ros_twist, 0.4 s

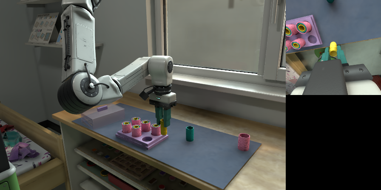R 504 -194 150, 0 0 -100, -1 -100 0, 25. Base. Camera -179 -735 549, 69 65 -31, 67 -74 -5

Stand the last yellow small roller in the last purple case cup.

twist: {linear: {x: 0.032, y: 0.215, z: -0.009}, angular: {x: 0.00, y: 0.00, z: 0.00}}
gripper: {position: 0.021}
cmd_vel: {linear: {x: 0.000, y: 0.000}, angular: {z: 0.000}}
